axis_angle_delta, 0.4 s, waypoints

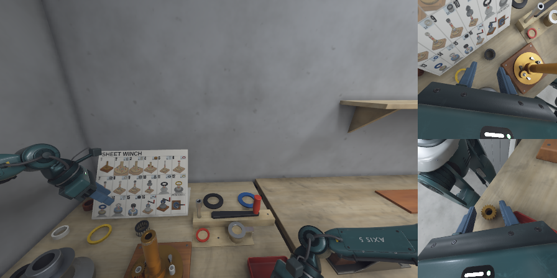R 206 -224 35, -34 69 -64, 89 45 1, 52. L 576 183 206, 21 -45 -87, -90 -44 1, 46. Base. Head -18 19. Camera 118 -28 542, 90 -28 -33, -30 -95 0

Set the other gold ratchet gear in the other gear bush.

right position: 0.1 -0.1 -0.7; rotation: 0.00 -0.01 -1.00 1.6
base: 0.0 0.0 0.0
